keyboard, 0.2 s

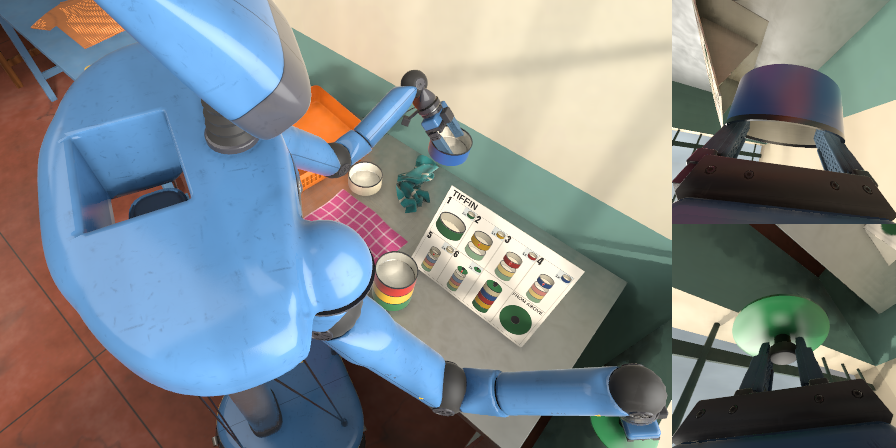R 557 921 195, 44 90 -1, 2 0 100, 32. L 349 978 996, 60 75 -30, 45 -1 89, 87. Base. Camera 1298, 0 81 58, 100 1 0

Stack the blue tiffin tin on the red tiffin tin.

R> x32 L> a43 f1 s12 q3 z6
